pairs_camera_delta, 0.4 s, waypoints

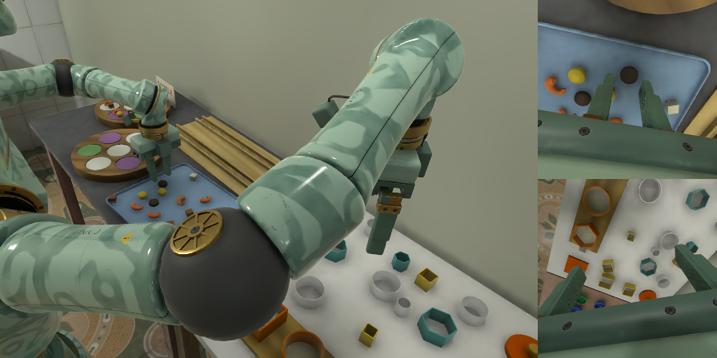R 141 47 521, -5 81 59, 13 -58 81, 110. L -282 -14 992, -5 80 60, 71 -39 59, 31. Base. Camera 634, 5 -80 -59

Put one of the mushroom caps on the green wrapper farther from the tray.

R: position x=+0 y=+0 z=+0 | L: position x=-1 y=+18 z=+16 rotation rx=+0.0 ry=+0.5 rz=+0.2 grip=-1 | base forward=+0 left=+0 turn_left=+0.0
